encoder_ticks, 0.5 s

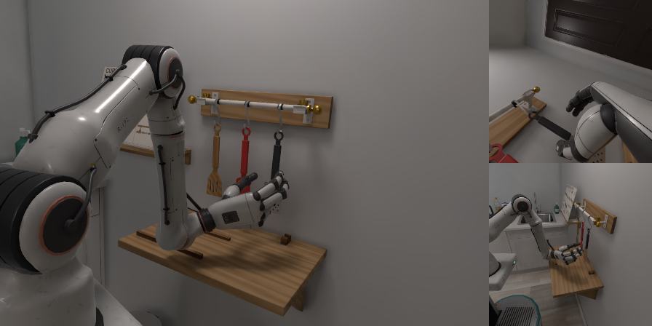R joints -27 48 121 107 -136 139, 662 85 226, 92 12 38, 8 -99 14, 71, tips 21 20 177, 33 112 178, 9 112 178, -14 57 94, -31 56 84. Torso joints 574. Base. Camera -42 -453 448, 73 65 -20, 67 -74 7
1746,2597,3422,3264,500,3625,71,21,20,177,33,112,178,9,112,178,-14,57,94,-31,56,84,574,0,0,2048

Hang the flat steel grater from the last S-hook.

1694,2517,3607,3352,471,3694,70,22,20,177,33,111,178,8,113,178,-14,57,94,-30,56,84,574,0,0,2048
